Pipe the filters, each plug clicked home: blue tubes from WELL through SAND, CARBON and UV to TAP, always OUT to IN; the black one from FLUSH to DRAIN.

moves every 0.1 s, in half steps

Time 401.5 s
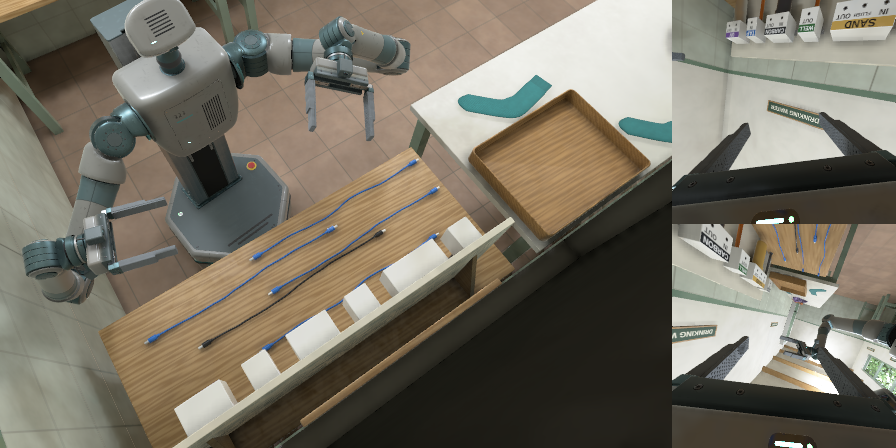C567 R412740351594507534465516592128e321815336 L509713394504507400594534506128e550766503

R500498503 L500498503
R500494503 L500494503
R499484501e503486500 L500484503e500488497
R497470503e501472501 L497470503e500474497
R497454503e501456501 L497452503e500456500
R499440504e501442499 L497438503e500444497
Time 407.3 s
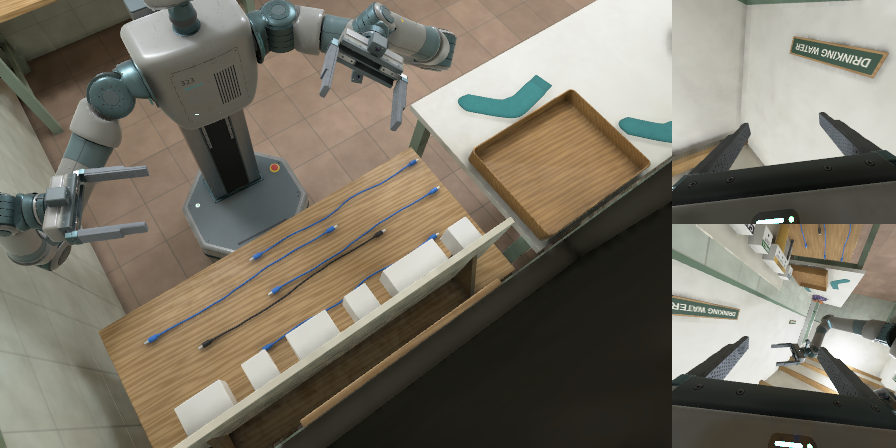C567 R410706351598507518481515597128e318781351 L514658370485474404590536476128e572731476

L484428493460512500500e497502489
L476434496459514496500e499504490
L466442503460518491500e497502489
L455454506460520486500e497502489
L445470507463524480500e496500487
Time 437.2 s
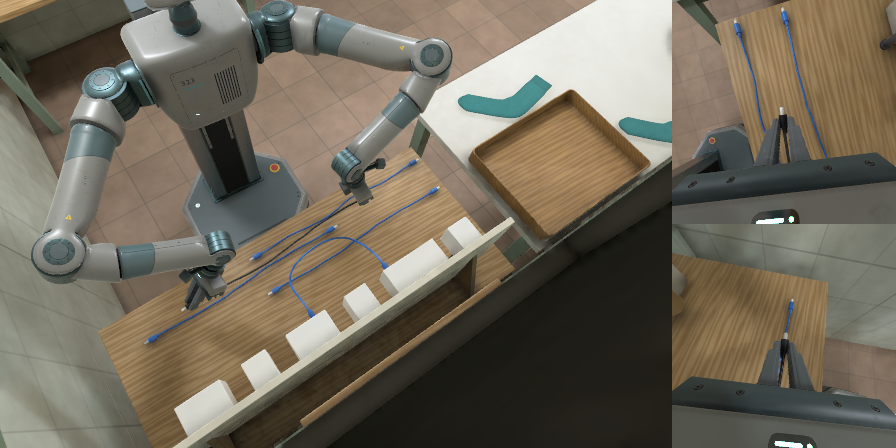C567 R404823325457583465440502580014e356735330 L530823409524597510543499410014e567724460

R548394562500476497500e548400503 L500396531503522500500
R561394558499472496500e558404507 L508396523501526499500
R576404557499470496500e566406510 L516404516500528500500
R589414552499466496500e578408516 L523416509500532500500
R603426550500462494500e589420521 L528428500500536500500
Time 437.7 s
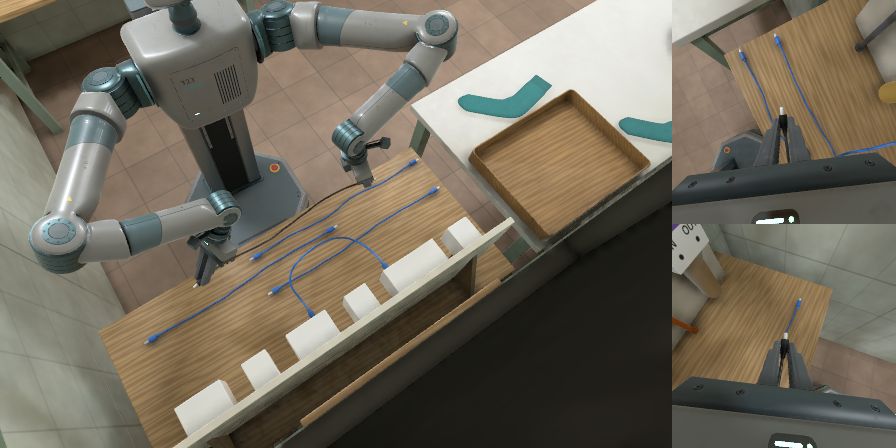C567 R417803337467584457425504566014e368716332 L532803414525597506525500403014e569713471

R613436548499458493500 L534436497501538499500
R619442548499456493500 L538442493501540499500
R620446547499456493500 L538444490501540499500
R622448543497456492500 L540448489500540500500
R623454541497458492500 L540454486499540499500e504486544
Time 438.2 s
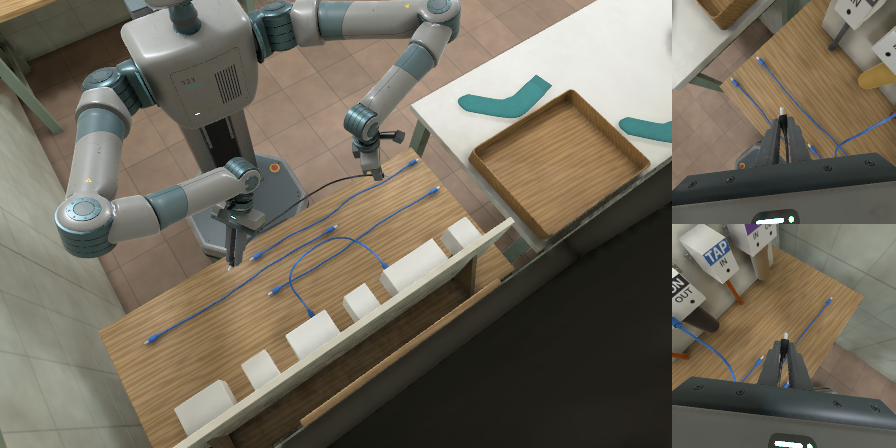C567 R441791346485585449409508541014e385705336 L540791412526597500497500400014e570709481

R624466534497458492500e572480524 L545466480499540499500
R629478527499458493500e569486524 L550476473499538499500
R634490518499460493500e568502520 L554488466500538500500
R637498513499460493500e564510518 L555498462501536499500
R639504511499460490500e565528517 L557504458499536499500
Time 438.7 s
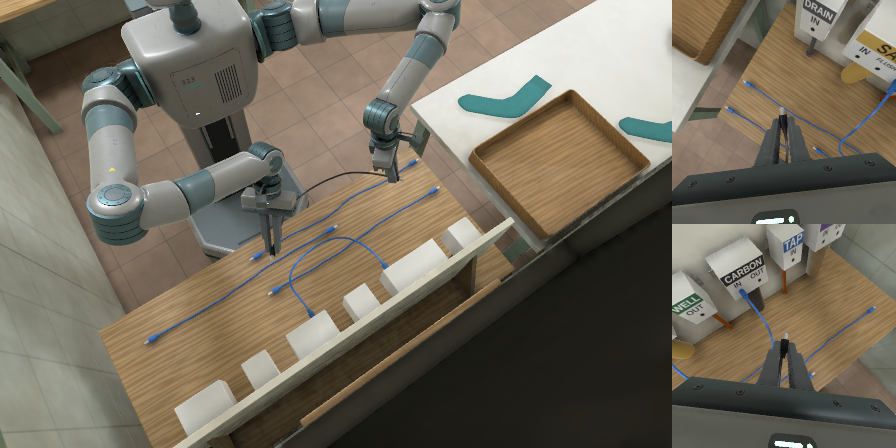C567 R468787352504584446402513513014e400703341 L550787407525597492470500405014e571708487

R637506510499460490500e558538513 L557506458499536499500
R637506510499462490500e559542514 L557504458499536499500
R637506510497462492500 L557504458499536499500
R637506510497462492500 L558504456499536499500
R636508509497462492500 L558508459499534499500
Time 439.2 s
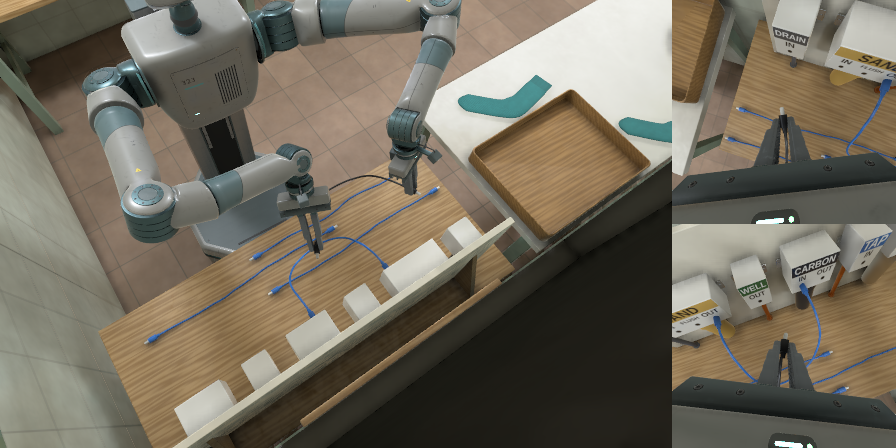C567 R497788354522583449402517487014e413709345 L563788398522596486447500415014e571711488

R632512510499462493500 L557512460499534499500
R626516510499464493500 L552516462499532499500
R622522511499466493500 L550522465500530497500
R615528513499470493500 L545528469500528497500
R612532513499472493500 L544532470499526499500
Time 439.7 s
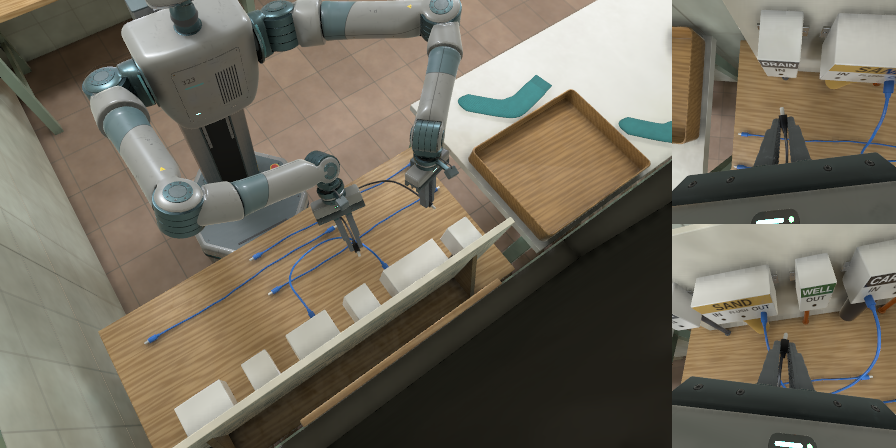C567 R523792357537582456409521463014e424716350 L574793390519596481429500429014e572715486

R606534513499472493500 L544534473499524499500
R598532513499474493500 L540530475499522499500
R588528511497478494500 L534528477499520499500
R568522509499482496500 L525520483499516499500
R545514506 L517514489500510500500e499506484
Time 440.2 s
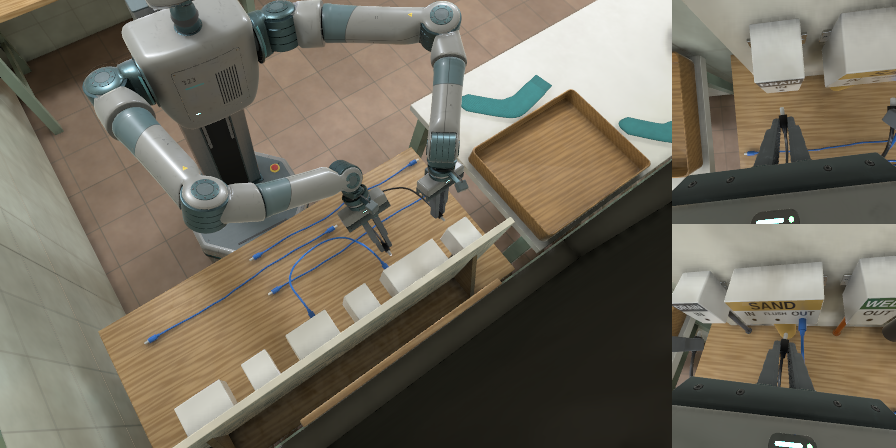C567 R544799359547580462418523448014e434724357 L583800385516596478419500441014e572720484

R524508504500494497500 L508506494500506500500
hold
hold
hold
hold
R499498499 L499496499
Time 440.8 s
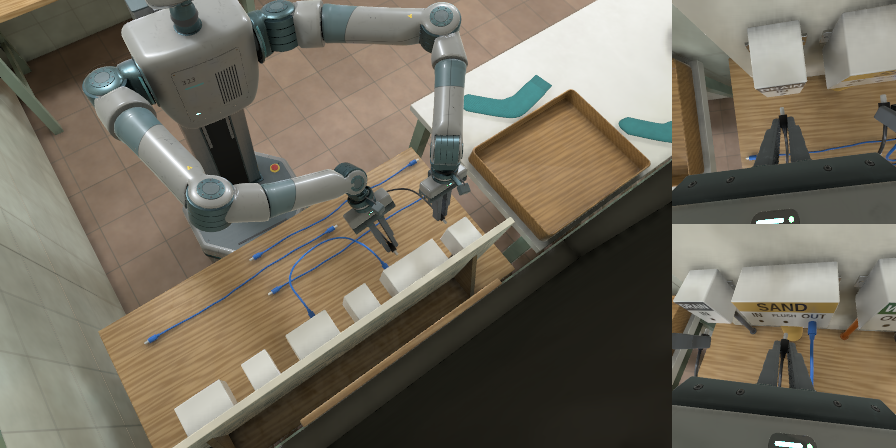C567 R547800360549579463419524446014e436726358 L584801384515596478418500443014e572719483

R507498493 L499498487
R514500486500498500500 L500498477500502500500
R518500482 L503498472
R516500479 L507498473
R513498479 L511498477
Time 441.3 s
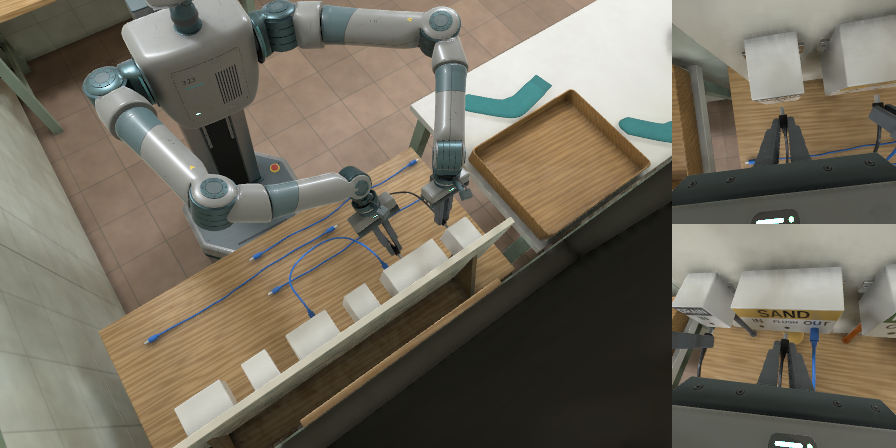C567 R550800357549580464420524445014e437727359 L585801380515596478417500444014e572720479

R511496480 L511498480
R511496480 L511496480
R511496477 L511496477
R517498472 L518496467
R521498467 L521500465
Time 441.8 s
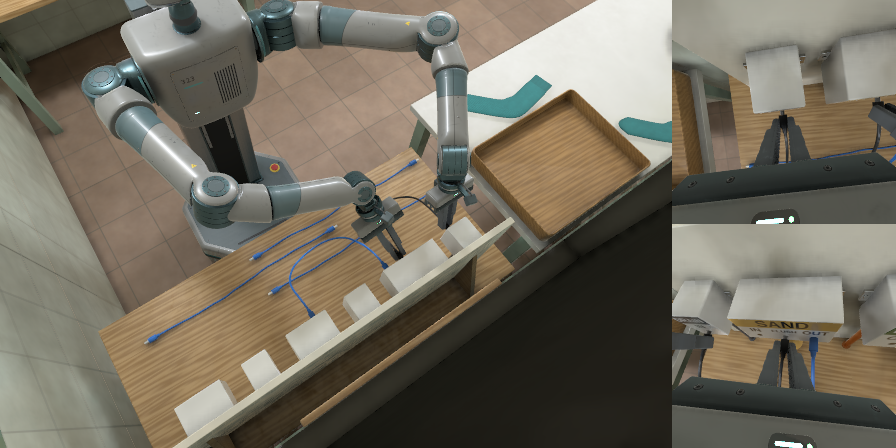C567 R552800353548580464420524445014e438728360 L587801377514597479417500444015e571720474

R524498465 L524500462497500497500
R527500459 L527500456
R525500460 L528500458
hold
hold
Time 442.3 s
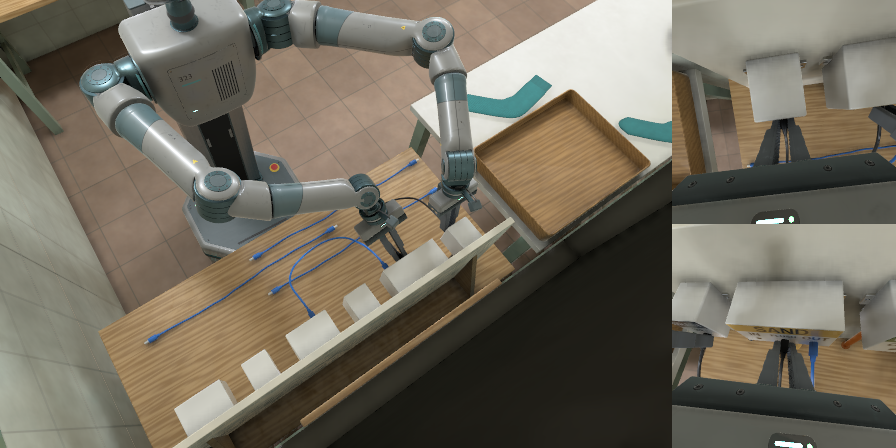C567 R553800352546582466419523445014e440730362 L588800375513598482417500444015e569721469

hold
hold
R523500466
hold
R518500473 L516502473
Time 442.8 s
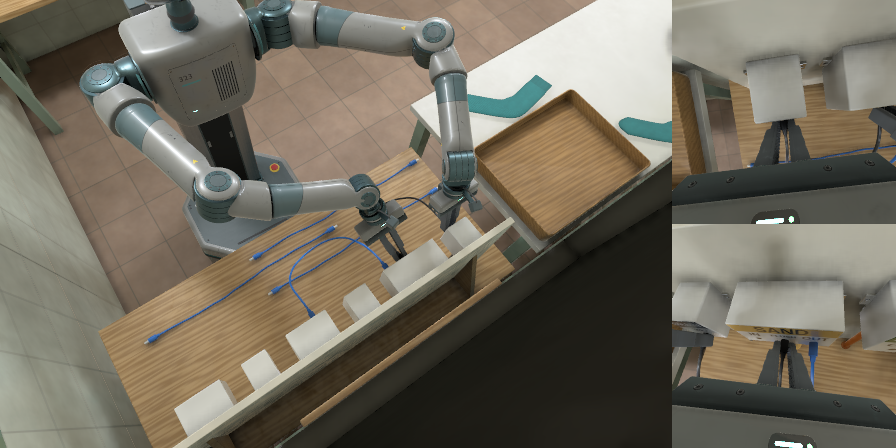C567 R553800352546582466419523445014e440730362 L588800375513598482417500444014e569721468

R508500486 L508502486
R503500497 L501502496
R497500506 L496502504
R494500508 L494502506
hold
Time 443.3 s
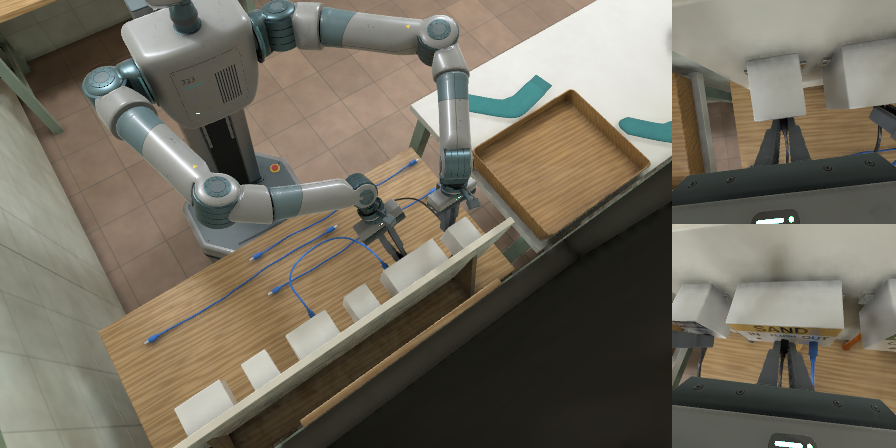C567 R553800352548580464420524445014e439728360 L588800375515597479417500444014e571721472

hold
L494500503
hold
hold
R494496503 L497496503 B500500500
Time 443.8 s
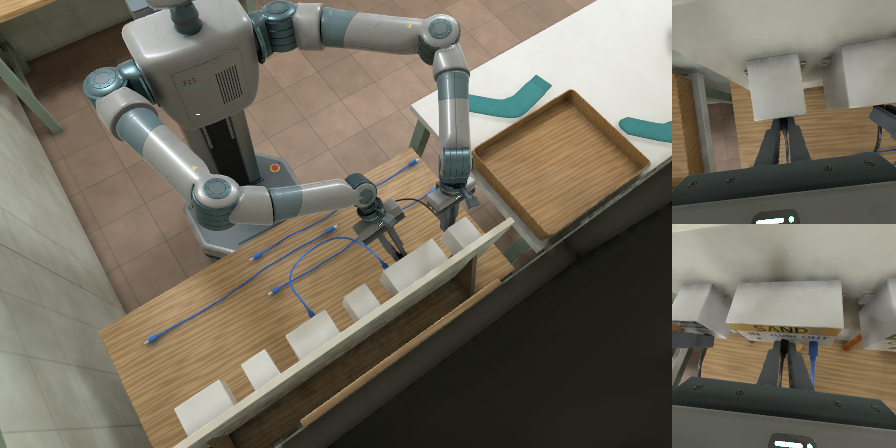C567 R553800352549579463420524445014e438728360 L588800375515596478417500444014e571720474

R496496504500500500500
hold
hold
R496496501
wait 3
R496496501500500500518 L496496501500500500518
hold
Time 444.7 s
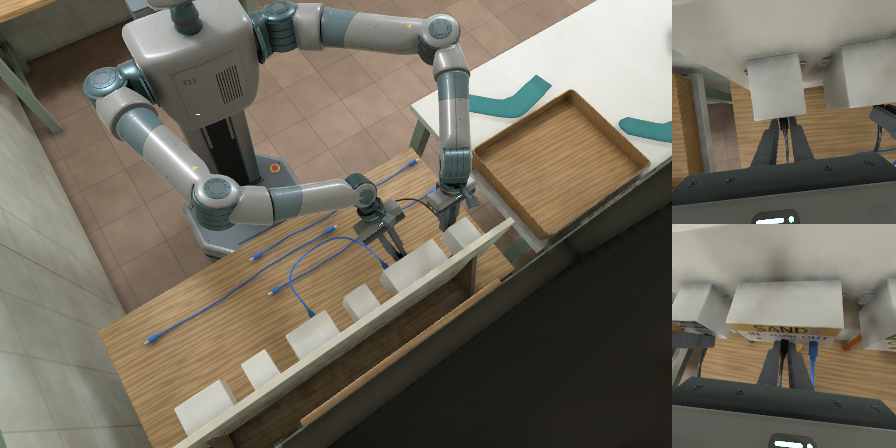C567 R553800352549579463420524445014e438728360 L588800375515596478417500444032e571720474

hold
hold
hold
R493494507 L496492504
R486486514 L493484510
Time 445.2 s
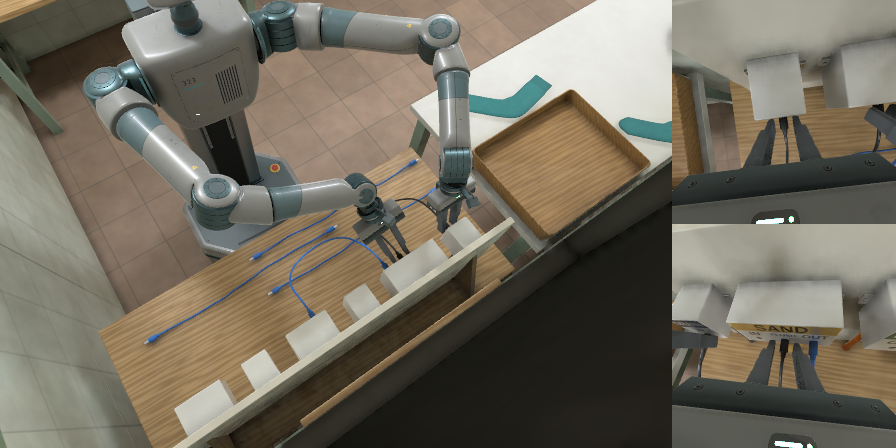C567 R553800352549579464420524445032e438728360 L588800375515596478417500444032e571720474

R473472518501502499500 L490470516499496499500
R462458518503508500500 L489456523499492499500
R448454513507516501500 L491452528499486496500
R436454507510524501500 L493456535499478496500
R428466501516532501500 L497468540499470496500
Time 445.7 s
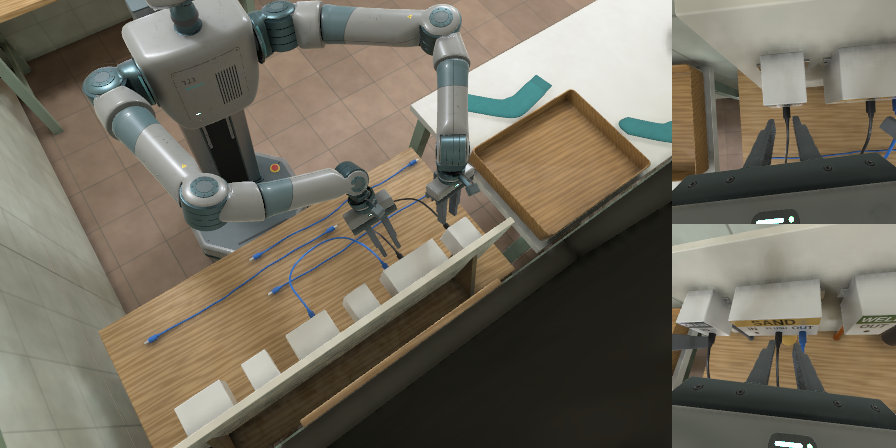C567 R544792355545581462415526454032e434722357 L587792380519596478422501437032e571717479

R424480494517538503500 L499480544500466494500
R422494490518542501500 L500490545500464494500
R421504489518542501500 L501494547500462494500
R422510490518542501500 L501498547497462494500
R421512489518544501500 L501502547499462493500
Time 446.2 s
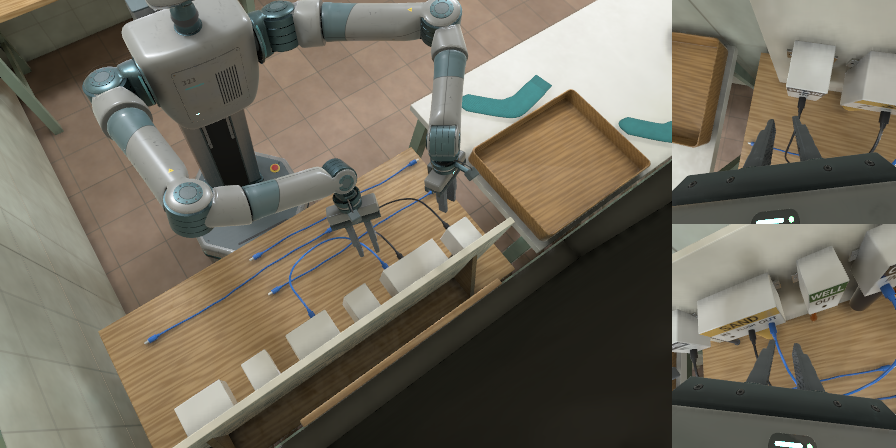C567 R529792353533586462406529484032e427719352 L587791389527595484441503419032e572716484

R419514490518544504500 L501506547499462493500e501498513
R421514489518544504500 L501510547500462494500e500496508
R421514489520542503500 L501516547500460494500
R421514489518542501500 L501526547499460496500
R421514489518544501500 L501538547499462493500
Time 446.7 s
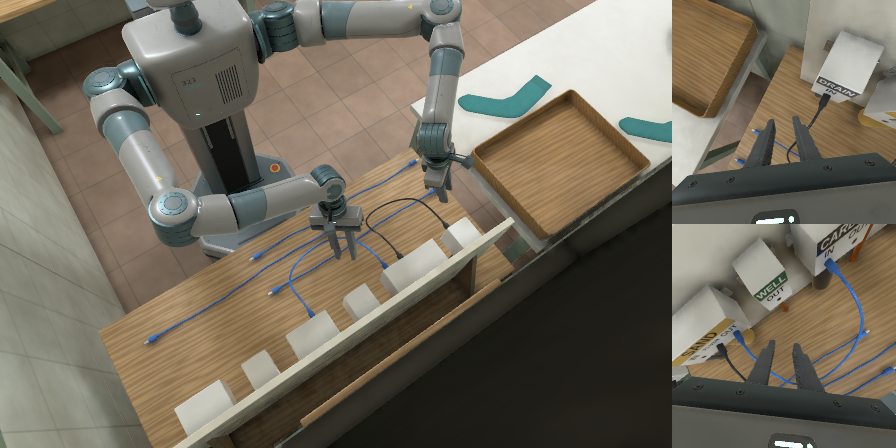C567 R513795350520592465405527517032e420720347 L588795399535593491466504406032e572716488

R421514489518544501500 L501548547499462493500
R421514489518544501500 L501554547499462493500
R421514489518542504500 L501558547499462493500
R421514489518542504500 L500560545497462494500
R421514489520542503500 L501560547497462494500
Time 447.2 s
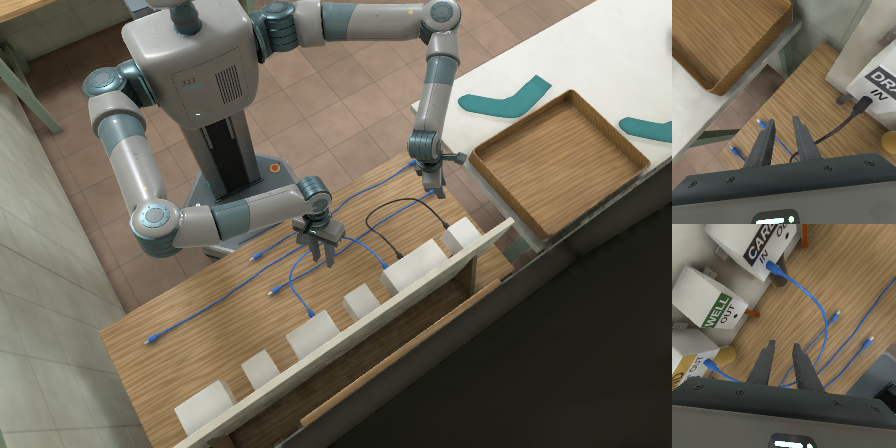C567 R498798347509596473415522548032e411722341 L589807408540592500493504400032e573720489

R421514489518542501500 L501560547499462496500
R421512489518544501500 L501558547500462494500
R421512489518544501500 L501558547499462493500
R421514489518544501500 L501558547499460493500e500524483
R424522489517542503500 L501558547499462493500
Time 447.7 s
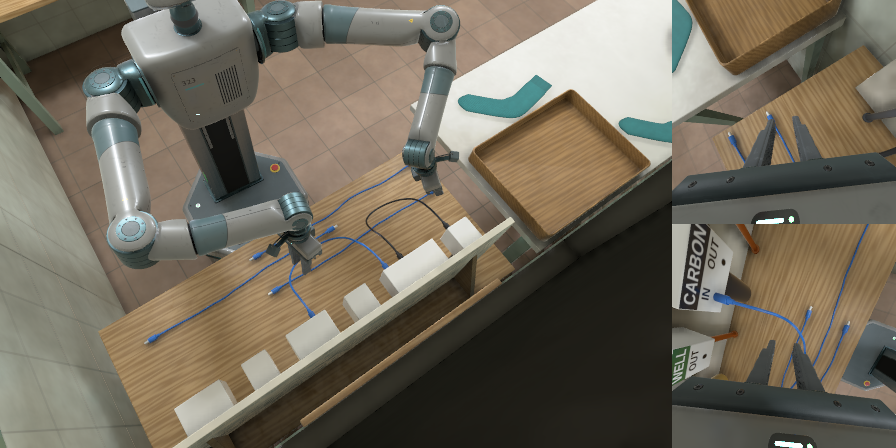C567 R482801345502599484434513574032e399726336 L590819417542590511520503402032e574726489

R426532491517538503500 L501556544499464493500
R435552491516534501500 L501554538499468496500
R443574491514530503500 L501548533499472496500
R453600493511526503500e469560491 L499544527500478497500
R460618494510522501500 L499538521500482497500
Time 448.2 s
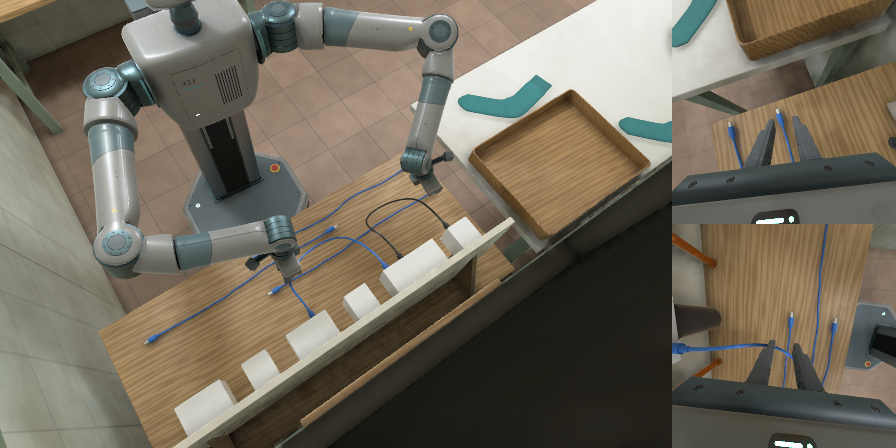C567 R470815343497600494452504588032e389734333 L590830424542589519540501408032e574731487

R467622496507518501500 L499534518500486497500
R472616497506514500500 L499526516499488499500
R477592497 L499520513499492499500
R484564499501506499500 L499512510499494499500
R492536500
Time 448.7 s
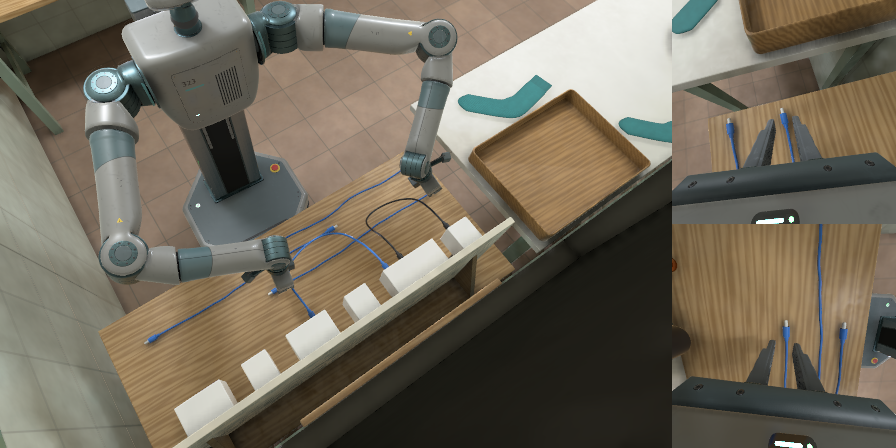C567 R466835342497600498460500591032e386747333 L591835427541588522547500412032e574735487

hold
R496506501
hold
hold
hold
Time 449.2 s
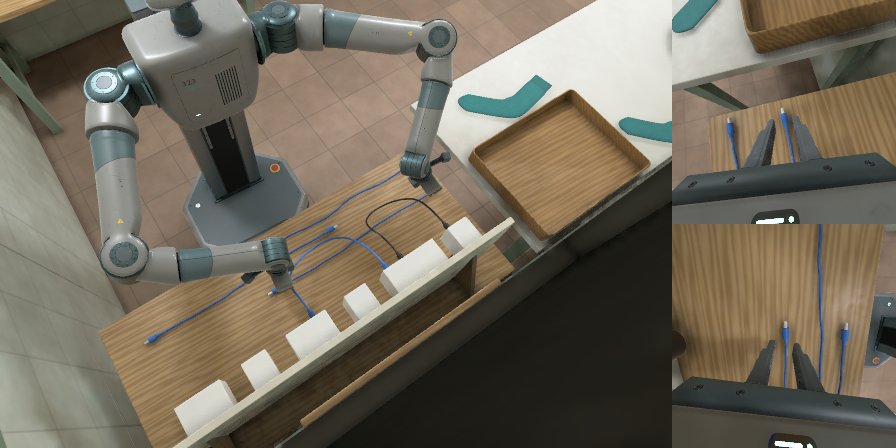C567 R466837342497600498460500592032e386748333 L591836427541588522547500412032e574735487

hold
hold
hold
hold
hold
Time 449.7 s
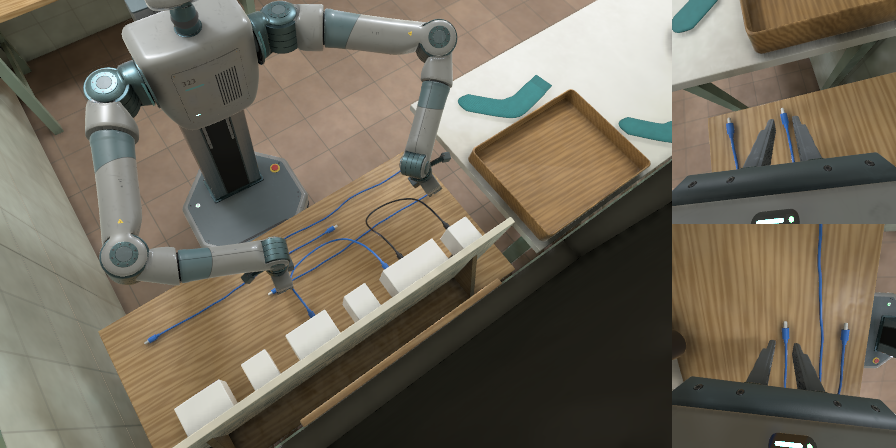C567 R466837342497600498460501592032e386748333 L591836427541588522547500412032e574735487

R493510499 L503510503
R487524496 L508524506
R480540494500498500500 L513540510
R477550494 L516548510500502500500
R482550496 L511546508e497520483
